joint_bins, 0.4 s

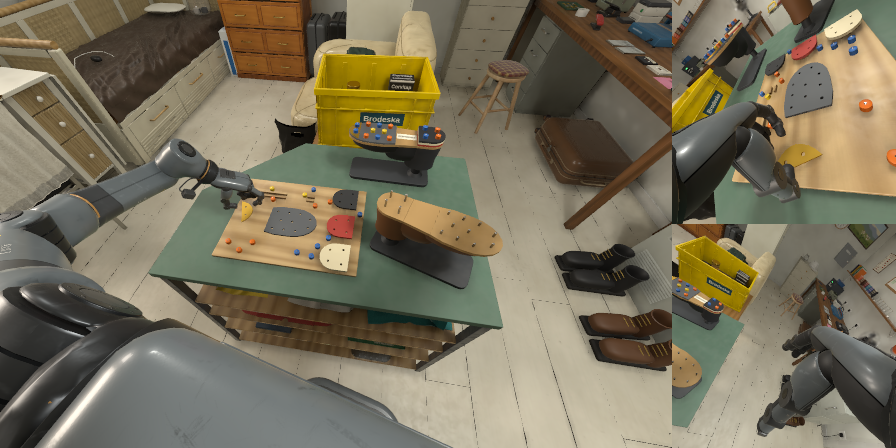R joints 62 90 -13 111 92 -100 38, 505 -335 1282, 0 0 -100, 100 0 0, 96, tips 17 -13 122, 29 106 123, 6 107 125, -18 107 121. L joints 12 72 -30 63 -57 57 94, 511 473 770, 0 0 -100, -64 76 0, 26, tips 18 -17 108, 27 -76 109, 6 -44 75, -13 -40 67. Torso joints 618. Base. Head 21 53. Camera 120 27 1365, 57 22 -79, 36 -93 0

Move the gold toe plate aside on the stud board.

128 128 128 128 128 128 128 255 128 128 128 128 128 128 128 128 128 128 128 128 130 123 126 122 127 128 124 70 128 128 128 128 128 128 128 128 128 128 128 128 128 128 128 128 128 128
